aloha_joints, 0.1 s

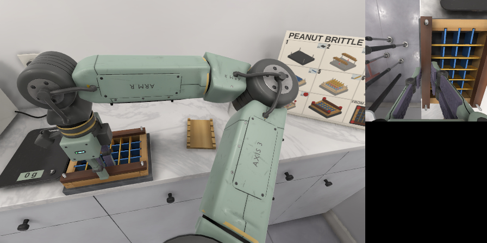R joints 23 109 -65 129 -60 96 3, 441 242 72, 0 0 -100, 94 33 0, 19. Torso joints 614. Base. Head 9 43. Camera 238 12 449, 73 11 -68, 15 -99 0
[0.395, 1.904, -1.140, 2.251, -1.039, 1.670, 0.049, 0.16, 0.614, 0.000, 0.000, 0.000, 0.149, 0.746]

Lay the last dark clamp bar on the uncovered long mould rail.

[0.395, 1.900, -1.148, 2.258, -1.046, 1.664, 0.051, 0.00, 0.614, 0.000, 0.000, 0.000, 0.149, 0.746]
